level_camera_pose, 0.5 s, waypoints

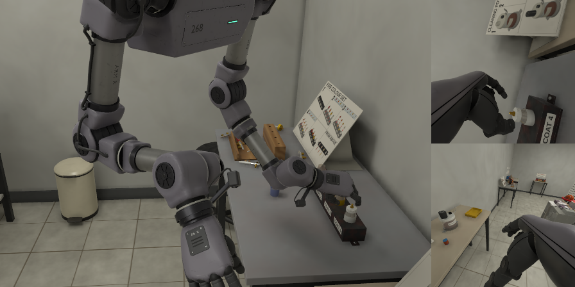R 50 509 525, 47 88 1, 1 0 -100, 96, tips 15 -12 123, 26 105 124, 5 106 125, -16 106 122, -40 102 103. L 412 694 1099, 49 75 45, -86 33 39, 28, tips 15 -16 124, 23 -76 126, 5 -43 74, -11 -40 66, -27 -38 59. Base. Camera 826, 1 42 91, 100 -1 0
R512627381547588501501500400096t500500500i500500500m500500500r500500500l500500500 L603673525549575545414533539028t500500500i500500500m500500500r500500500l500500500 B500500500

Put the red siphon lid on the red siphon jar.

L601672523528595515404529495029
